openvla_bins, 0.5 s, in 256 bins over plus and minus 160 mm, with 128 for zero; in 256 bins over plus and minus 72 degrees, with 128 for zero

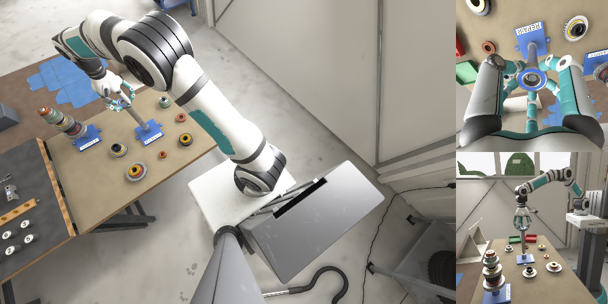R -456 -218 720, 0 38 93, -85 -48 20, 49, tips 0 -31 145, 30 -10 145, 19 27 145, -19 28 145, -31 -10 145. Base. Camera 1644, 0 -38 -92

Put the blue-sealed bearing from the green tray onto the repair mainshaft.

128 137 150 128 128 128 56 128 128 128 128 128 128 128 128 128 128 128 128 128 128 128 128 128 128
